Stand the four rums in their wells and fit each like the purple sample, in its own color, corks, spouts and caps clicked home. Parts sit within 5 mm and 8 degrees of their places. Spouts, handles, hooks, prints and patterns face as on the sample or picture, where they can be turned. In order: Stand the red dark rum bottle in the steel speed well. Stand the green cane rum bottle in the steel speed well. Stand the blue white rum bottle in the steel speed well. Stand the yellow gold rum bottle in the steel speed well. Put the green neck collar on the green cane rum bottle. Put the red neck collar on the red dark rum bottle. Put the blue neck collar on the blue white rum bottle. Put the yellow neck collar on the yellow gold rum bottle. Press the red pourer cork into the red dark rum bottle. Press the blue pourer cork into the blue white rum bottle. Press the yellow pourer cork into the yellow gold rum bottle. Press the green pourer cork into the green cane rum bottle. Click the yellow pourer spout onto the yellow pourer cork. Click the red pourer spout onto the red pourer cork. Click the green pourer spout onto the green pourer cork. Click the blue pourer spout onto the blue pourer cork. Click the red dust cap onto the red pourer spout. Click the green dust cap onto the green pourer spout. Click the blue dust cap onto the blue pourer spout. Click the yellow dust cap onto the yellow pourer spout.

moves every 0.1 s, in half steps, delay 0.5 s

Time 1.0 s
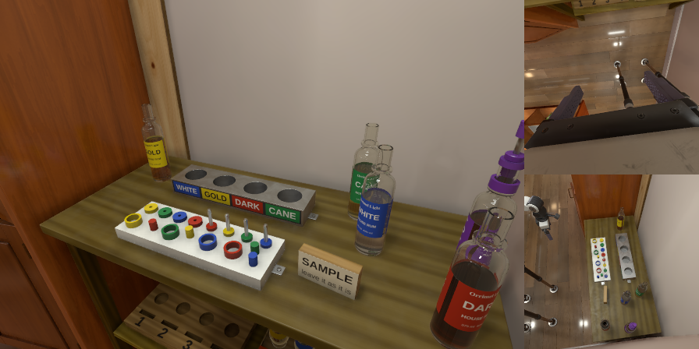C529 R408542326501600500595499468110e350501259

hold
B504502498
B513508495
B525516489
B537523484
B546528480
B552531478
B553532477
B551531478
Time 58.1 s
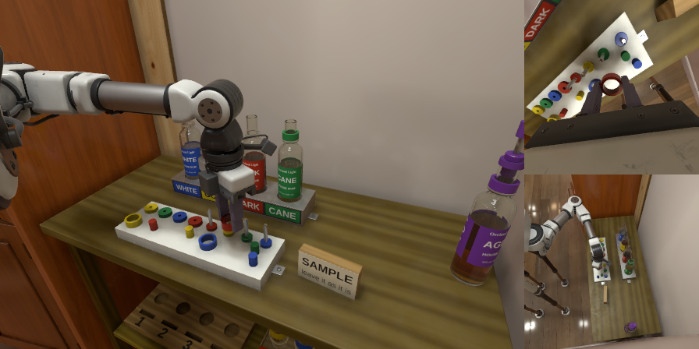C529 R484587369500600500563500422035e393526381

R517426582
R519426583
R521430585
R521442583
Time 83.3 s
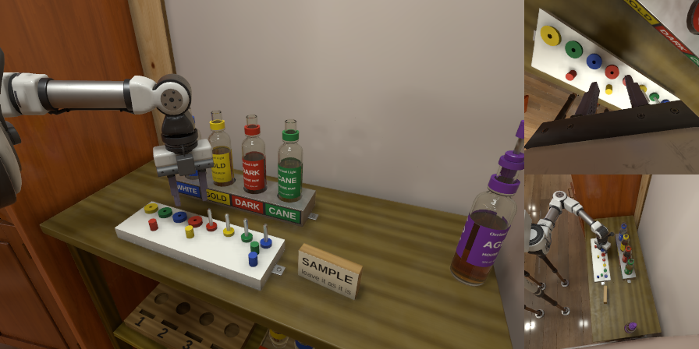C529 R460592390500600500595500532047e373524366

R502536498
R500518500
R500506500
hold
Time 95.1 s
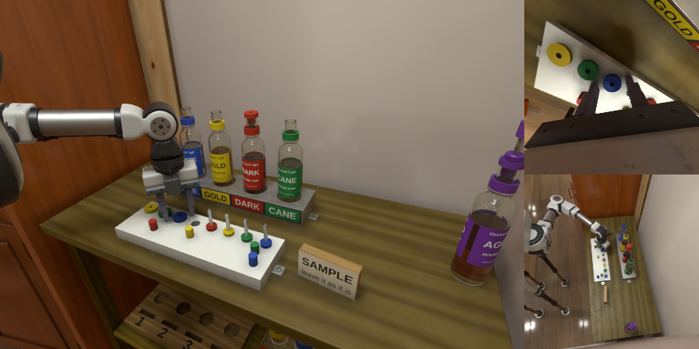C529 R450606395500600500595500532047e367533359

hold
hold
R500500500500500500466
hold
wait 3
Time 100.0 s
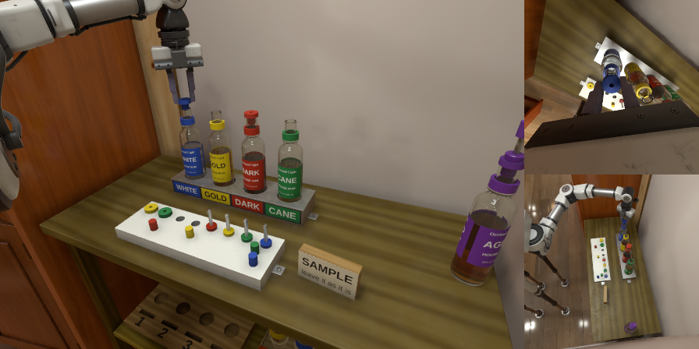C529 R451551442500600500595500532030e389505377

R500518500
R500518500
R500522500
R500530502
R500540502
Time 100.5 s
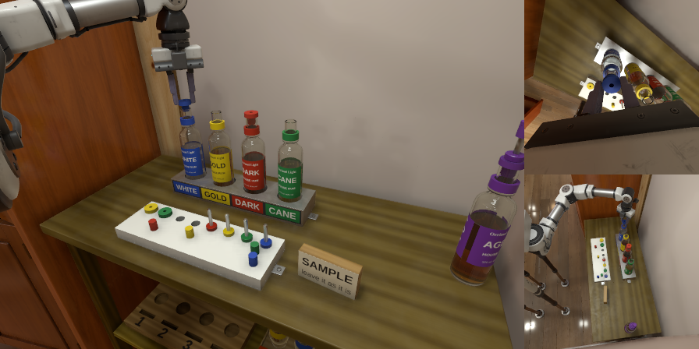C529 R451552442500600500595500532030e389506377

R500546502
R500548502
R500546502
R500534502496500500500
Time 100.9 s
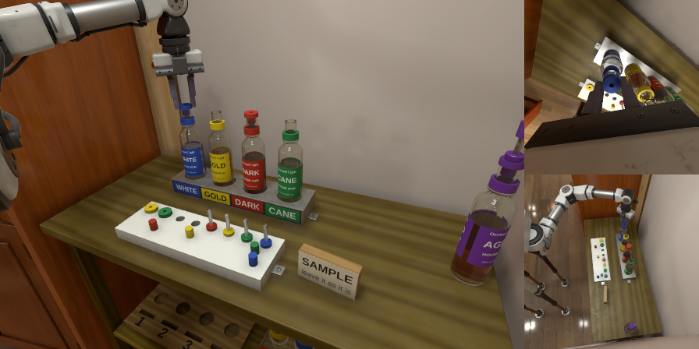C529 R451554441500600500595500532030e388507377

R501506506500500500500
hold
hold
R500506500500500500500
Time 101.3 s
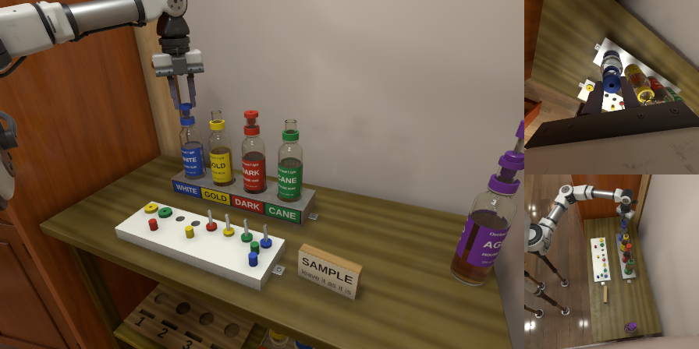C529 R451554441500600501595500532030e388507377

hold
hold
R500502500
R498500498
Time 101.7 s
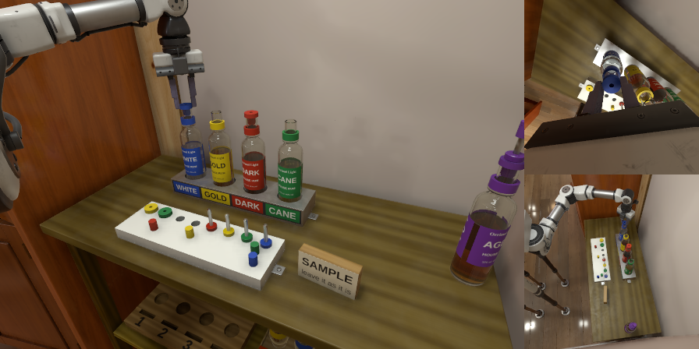C529 R451554442500600501595500532030e388507377

R498496498498500500500
hold
hold
hold
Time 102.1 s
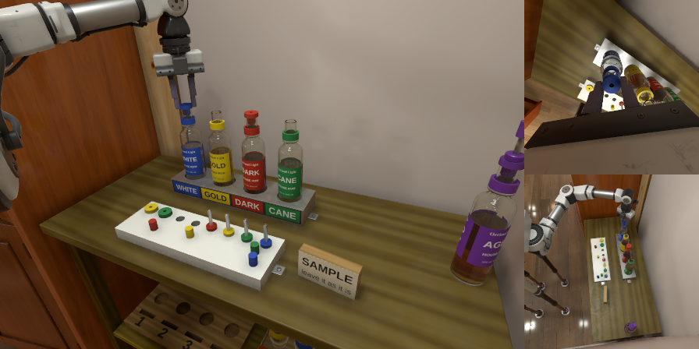C529 R451554442500600501595500532030e388507377

R500492500
R500488500
hold
hold
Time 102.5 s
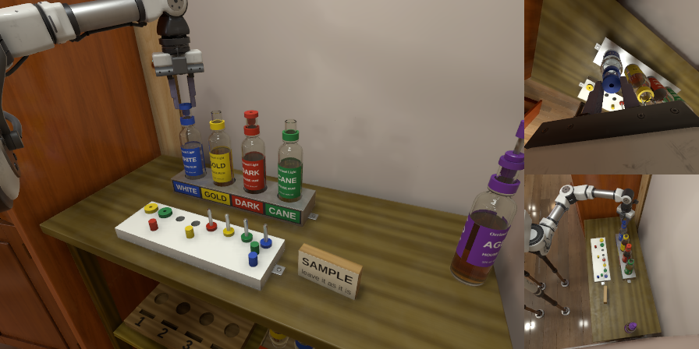C529 R451554442500600500595500532030e388507377

hold
R500504498
R500510498500500500517
hold
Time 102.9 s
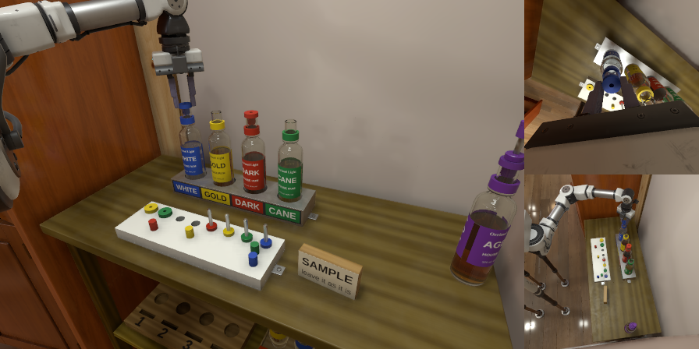C529 R451553442500600500595500532030e388506377

hold
hold
hold
hold
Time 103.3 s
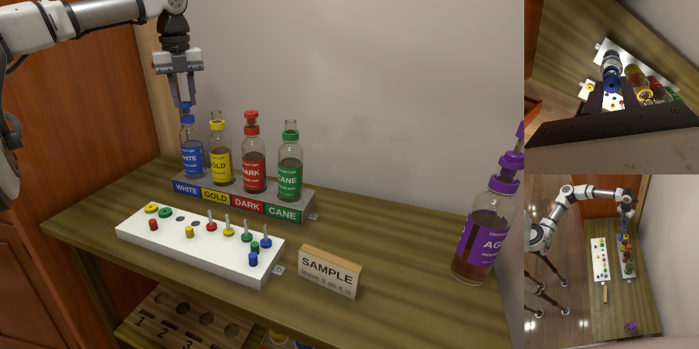C529 R451553442500600500595500532030e388506377

hold
hold
R500486498
R499472494
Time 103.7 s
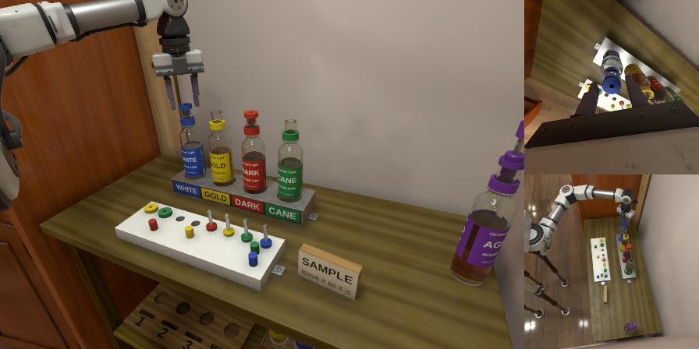C529 R451554442500600500595500532047e388507377

R489468469
R478480443
R468512426
R463546419
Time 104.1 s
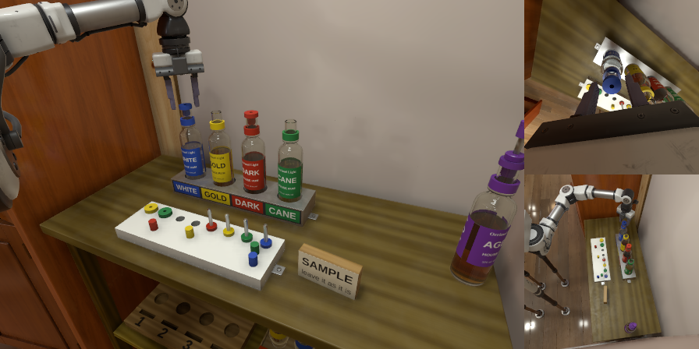C529 R451554442500600500595500532047e388507377

R460572425
R461584435
R464592444
R465596450
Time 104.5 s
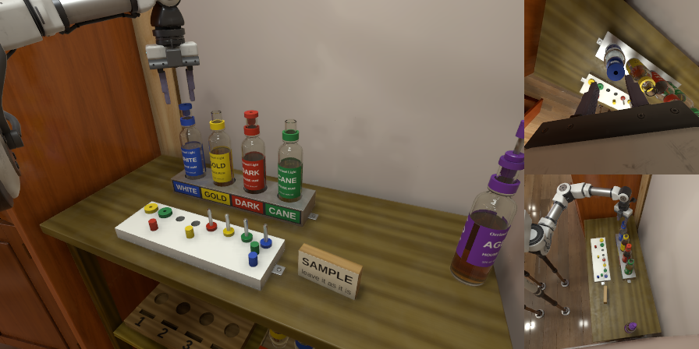C529 R449549436500600500595500532047e384504373

R467600456
R466600460
R470596464
R473586471
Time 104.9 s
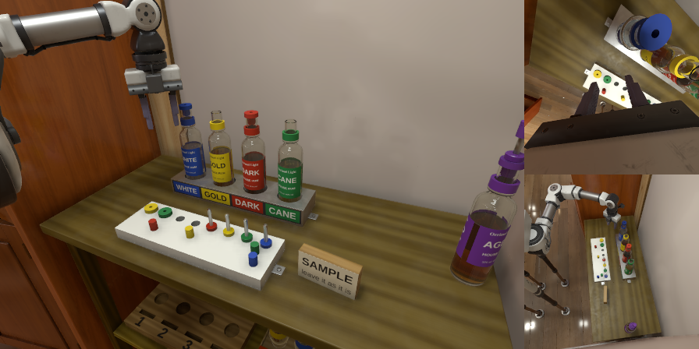C529 R441561420500600501595500532047e370511363

R480570480e490538479
R487552487e492532483
R495532493
R498518498
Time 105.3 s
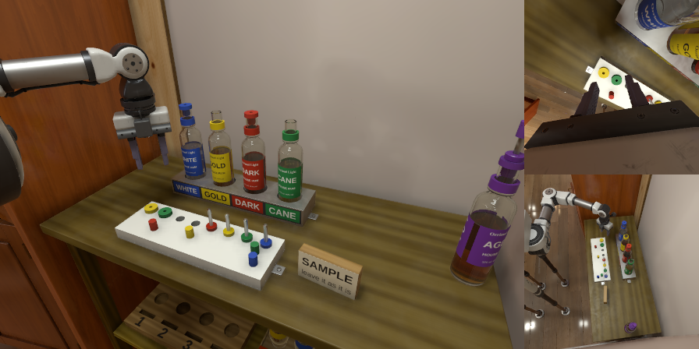C529 R434582410500600500595500532047e362521354

R500506500
hold
hold
hold
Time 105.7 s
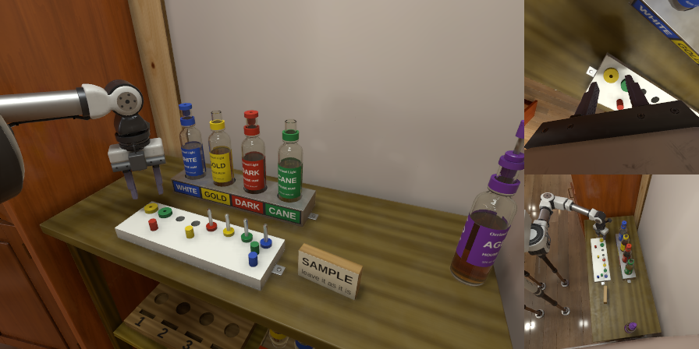C529 R430597406500600500595500532047e359529348

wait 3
R500516500
R500530500
R500534500
R500528500
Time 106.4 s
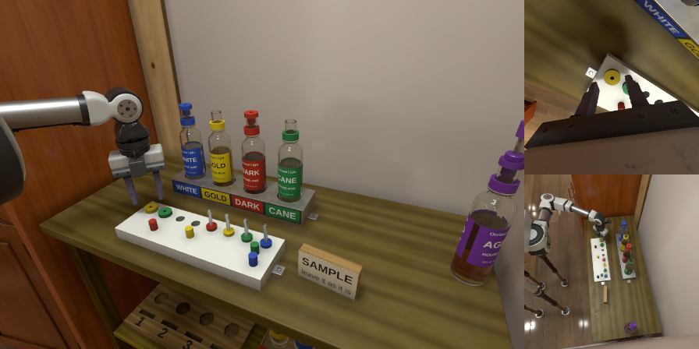C529 R429600405500600500595500532047e359530348

R500518500
hold
hold
R500498500500500502460
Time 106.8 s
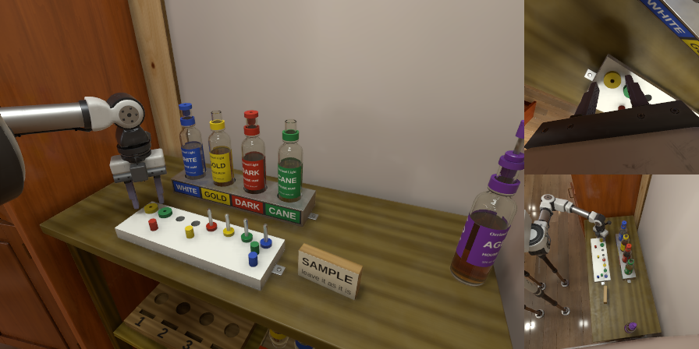C529 R429604405500600500595500532047e359532348

R500498500500500502460
R500500500500500500460
R500500500500500500460
R500500500500500500469
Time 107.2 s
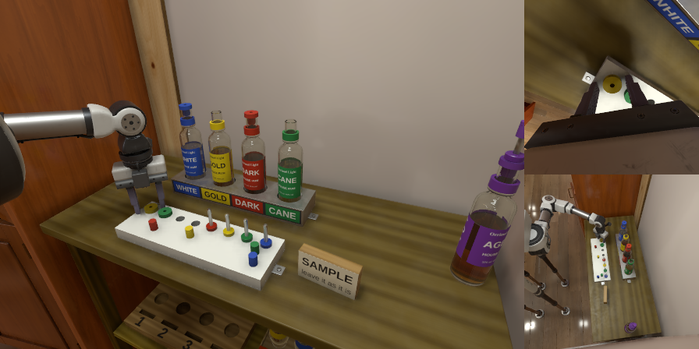C529 R429607405500600500595500532047e360533348

hold
hold
hold
hold
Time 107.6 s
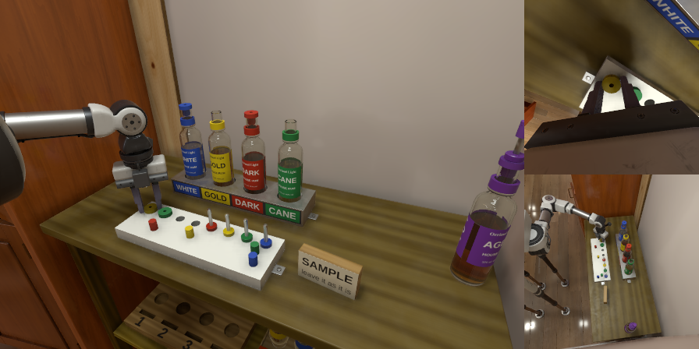C529 R429606405500600500595500532031e360533348

hold
R500486500
R500468500
R502446500
R506430503e500472504
R521416512
R538410522
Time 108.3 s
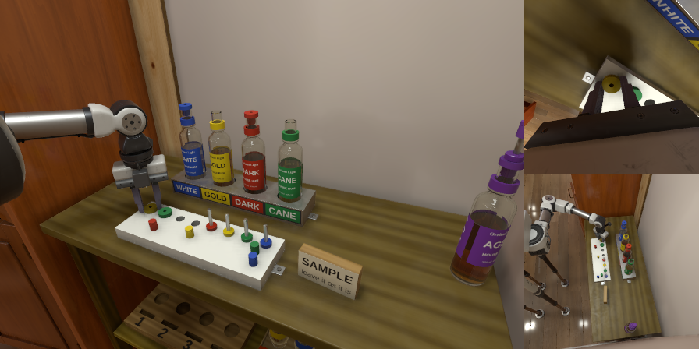C529 R430606405500600500595500532030e360533348

R549408530
R551410534
R552412536
R552412536
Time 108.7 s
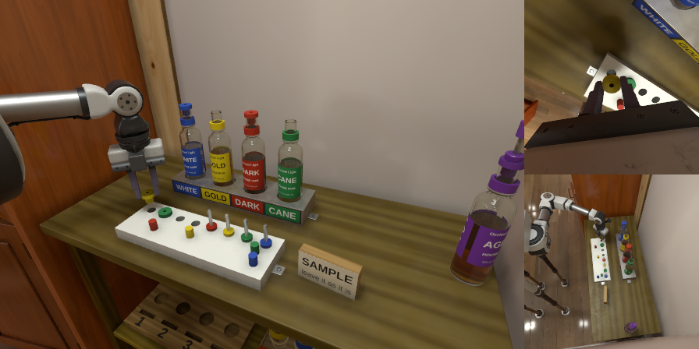C529 R430594406500600500595500532030e359528348

R554414536
R556416538
R562422541500500498500
R566428544
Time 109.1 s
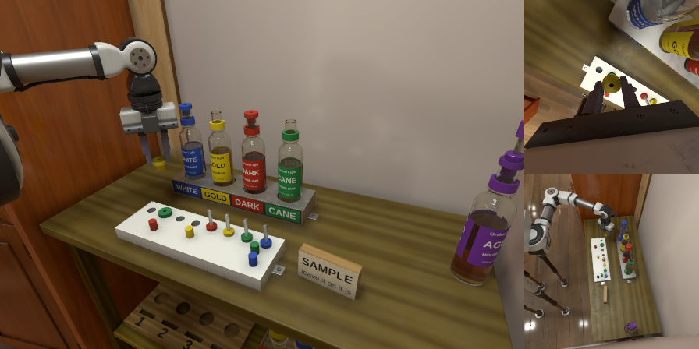C529 R440575412499600500595501532030e365519358

R570444542
R570462540
R561482531
R548496521
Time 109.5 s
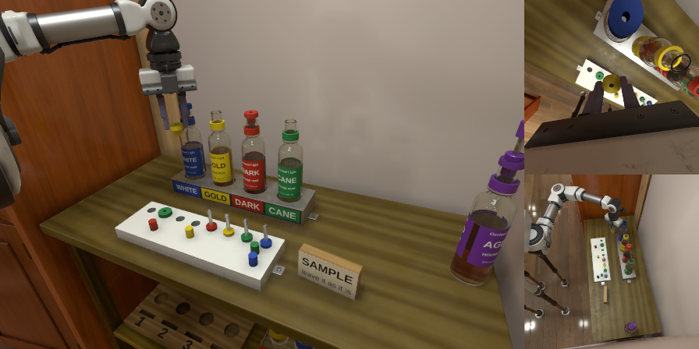C529 R452557420499600500595501532030e376509368

R529502513
R515502506
R506500503
hold
